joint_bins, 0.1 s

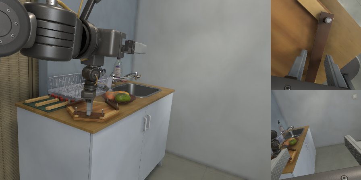R joints 98 70 -107 111 5 18 -92, 589 -252 1287, 52 85 -9, 85 -52 0, 110. L joints 80 47 -107 97 -66 -10 -46, 483 356 900, 0 0 -100, -10 -100 0, 36. Torso joints 857. Base. Camera 568 -764 1311, 13 96 -24, 99 -11 9

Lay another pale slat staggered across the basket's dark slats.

128 128 128 128 128 128 128 255 134 132 129 135 122 131 135 83 127 128 128 128
